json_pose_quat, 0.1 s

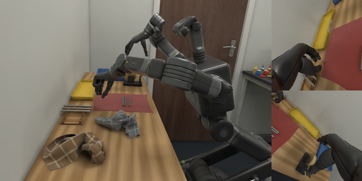R 413 -226 1023, 0 -18 -98, 100 0 0, 96, tips 15 -12 123, 21 106 124, 4 106 125, -13 107 122, -28 104 102. L 603 71 870, 27 0 -96, -63 75 -18, 15, tips 15 -32 125, 24 -62 125, 6 -62 125, -10 -40 66, -21 -39 60. Base. Camera 539 1079 1231, -10 -94 -32, -100 8 6
{"right": {"position": [0.413, -0.226, 1.023], "rotation": [0.063, 0.704, 0.704, -0.061], "gripper": 0.096, "thumb": [0.015, -0.012, 0.123], "index": [0.021, 0.106, 0.124], "middle": [0.004, 0.106, 0.125], "ring": [-0.013, 0.107, 0.122], "little": [-0.028, 0.104, 0.102]}, "left": {"position": [0.603, 0.071, 0.870], "rotation": [0.128, -0.347, 0.928, -0.050], "gripper": 0.015, "thumb": [0.015, -0.032, 0.125], "index": [0.024, -0.062, 0.125], "middle": [0.006, -0.062, 0.125], "ring": [-0.010, -0.040, 0.066], "little": [-0.021, -0.039, 0.060]}, "base": [0.000, 0.000, 0.000]}

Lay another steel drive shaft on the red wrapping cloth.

{"left": {"position": [0.629, 0.084, 0.874], "rotation": [0.127, -0.282, 0.949, -0.064], "middle": [0.007, -0.062, 0.125]}}
